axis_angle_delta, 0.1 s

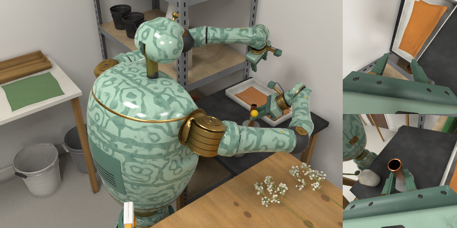R 508 -119 105, -41 66 -63, 85 53 0, 23. L 677 -6 237, 49 18 -85, -87 4 -49, 60. Base. Camera -547 -778 1044, 53 59 -61, 73 -68 -2

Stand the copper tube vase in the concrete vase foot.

right position: 0.0 -0.1 -0.6; rotation: -0.76 -0.65 -0.08 0.5; gripper: 0.0
left position: 0.0 0.0 0.0
base: 0.0 0.0 0.0
